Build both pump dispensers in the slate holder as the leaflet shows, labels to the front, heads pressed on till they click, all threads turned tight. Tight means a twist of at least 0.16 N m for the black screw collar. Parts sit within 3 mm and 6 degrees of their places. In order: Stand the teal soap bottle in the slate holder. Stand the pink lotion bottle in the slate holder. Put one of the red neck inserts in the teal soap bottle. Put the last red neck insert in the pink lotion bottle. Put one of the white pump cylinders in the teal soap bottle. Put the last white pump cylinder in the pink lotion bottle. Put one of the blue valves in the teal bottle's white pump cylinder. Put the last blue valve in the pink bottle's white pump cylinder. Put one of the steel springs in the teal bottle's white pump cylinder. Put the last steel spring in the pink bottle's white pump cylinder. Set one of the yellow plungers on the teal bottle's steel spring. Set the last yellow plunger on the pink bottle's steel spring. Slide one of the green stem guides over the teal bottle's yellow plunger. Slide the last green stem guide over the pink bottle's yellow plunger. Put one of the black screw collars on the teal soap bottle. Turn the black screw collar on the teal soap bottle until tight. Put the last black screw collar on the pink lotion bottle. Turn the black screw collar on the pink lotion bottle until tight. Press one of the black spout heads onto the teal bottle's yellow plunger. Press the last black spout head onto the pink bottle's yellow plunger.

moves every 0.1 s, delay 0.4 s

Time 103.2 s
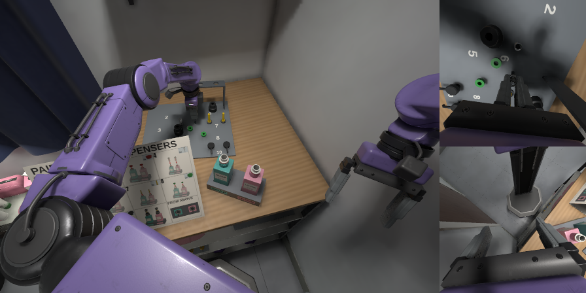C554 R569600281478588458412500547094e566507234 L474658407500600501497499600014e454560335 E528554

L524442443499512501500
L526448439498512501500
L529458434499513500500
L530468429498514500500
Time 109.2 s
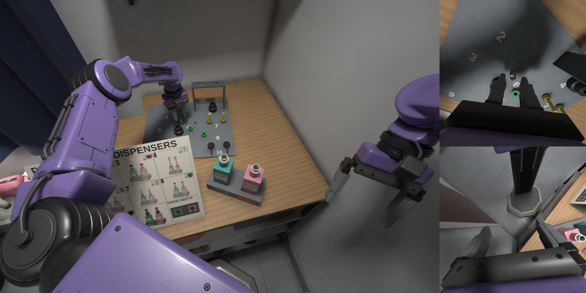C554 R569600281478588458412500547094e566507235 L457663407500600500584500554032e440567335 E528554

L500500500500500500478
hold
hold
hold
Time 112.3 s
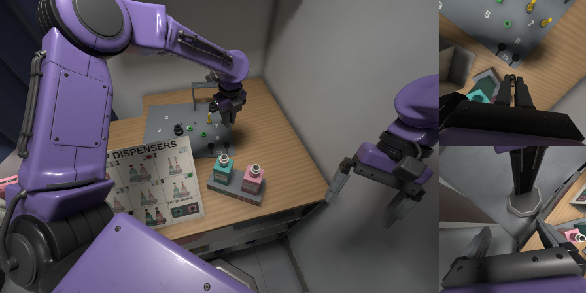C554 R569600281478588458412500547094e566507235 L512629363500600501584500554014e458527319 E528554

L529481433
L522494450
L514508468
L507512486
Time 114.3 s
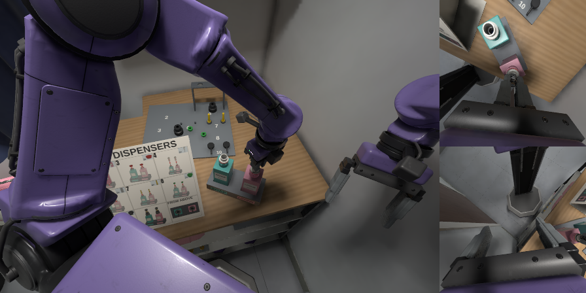C554 R569600281478588458412500547094e566507235 L529629324496600507584500554014e474516300 E528554

L500500500
L500500500500500500512
hold
L500500500
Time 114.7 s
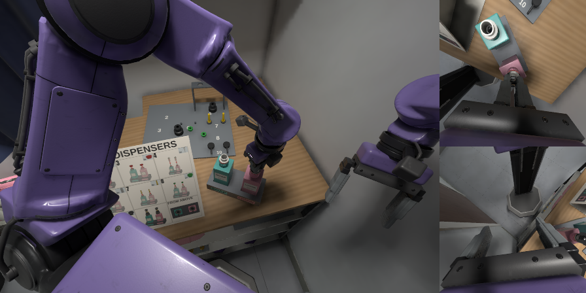C554 R569600281478588458412500547094e566507235 L529631324496600507584500554014e476517300 E528554

hold
hold
hold
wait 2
L500498501
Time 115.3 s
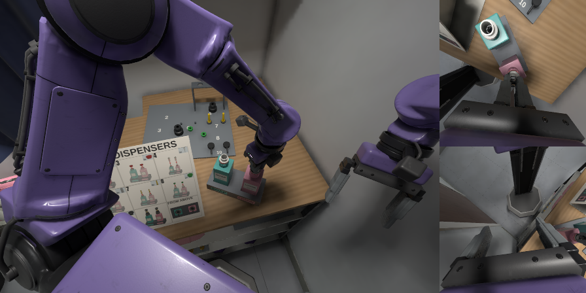C554 R569600281478588458412500547094e566507235 L529631324496600507584500554014e476517300 E528554

L498488506500501500500
L496478516501502500500
L490477539503504502503
L483484562505505503500
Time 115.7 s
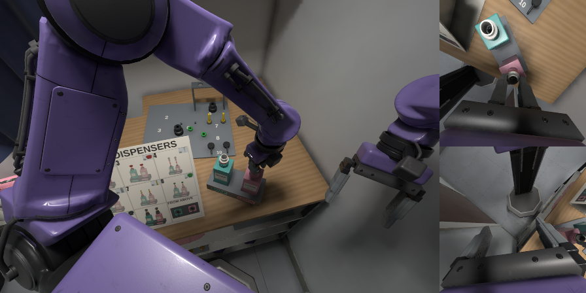C554 R569600281478588458412500547094e566507235 L529631324496600507584500554026e476517300 E528554

L478492580506507504500
L476498587507507504500
L476505588507507504500
L476513586508507504500
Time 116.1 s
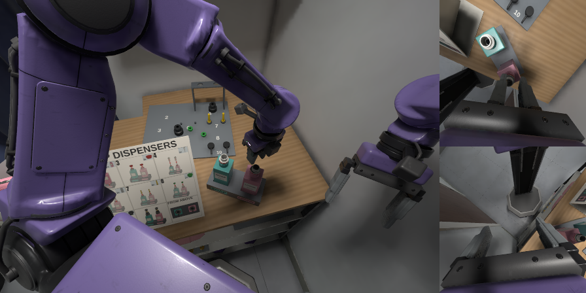C554 R569600281478588458412500547094e566507235 L528625332495599509586499551029e472515301 E528554

L477522584508507503500
L478531582508507503500
L479539579508507503500
L480545577508507503500
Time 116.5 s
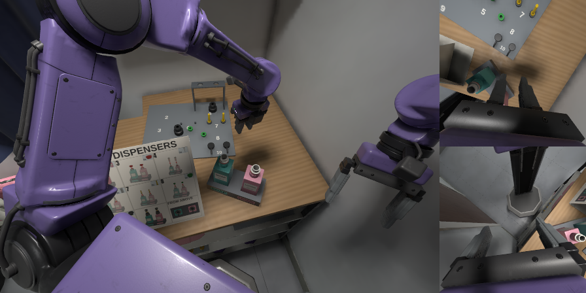C554 R569600281478588458412500547094e566507235 L519625364492598517590500543029e468524313 E528554

L481546573507507502500
L483546567507506502500
L487542549506505501500
L493536529
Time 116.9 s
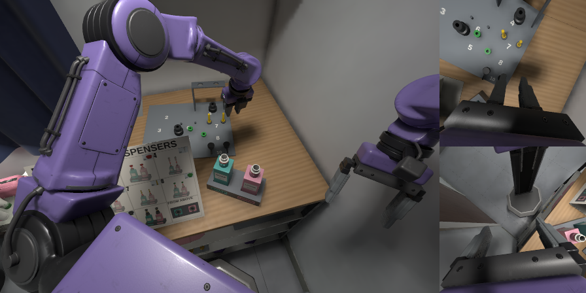C554 R569600281478588458412500547094e566507235 L513635388490596524593500537029e469535322 E528554

L498523512
L501511504
hold
hold
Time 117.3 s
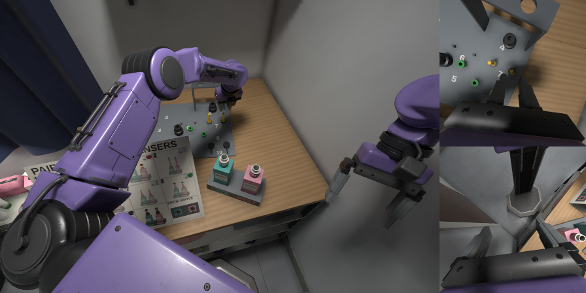C554 R569600281478588458412500547094e566507234 L507650409489595531595501531029e471557331 E528554

hold
hold
hold
hold
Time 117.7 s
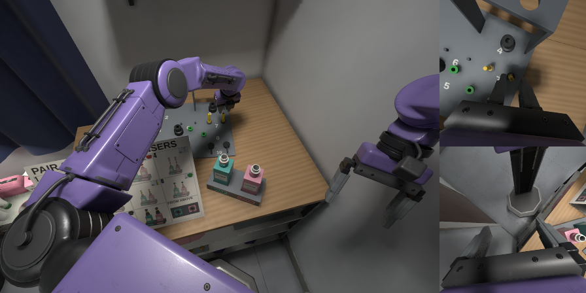C554 R569600281478588458412500547094e566507235 L506655411490594532595500530029e472563332 E528554

L501499500
hold
L501500500
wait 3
L498509500
L497518501
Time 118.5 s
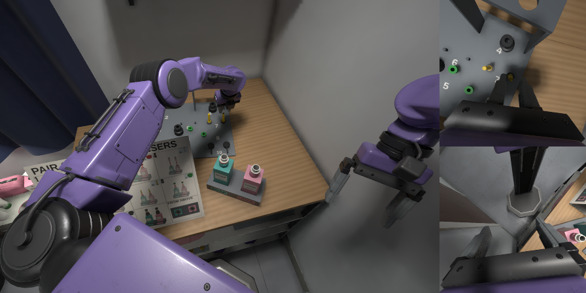C554 R569600281478588458412500547094e566507235 L507655411490594533595500530029e472563332 E528554

L497525501
L498523501
L500516500
hold
hold
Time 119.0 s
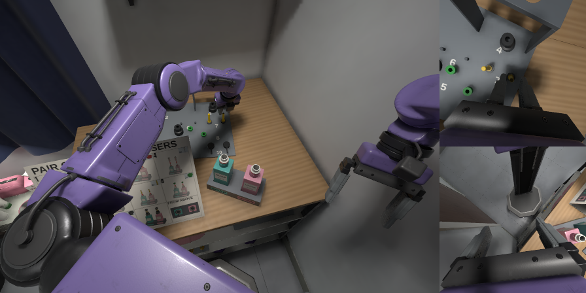C554 R569600281478588458412500547094e566507235 L506659412490594533595500530029e473567332 E528554

L500499500500500500471
hold
hold
hold
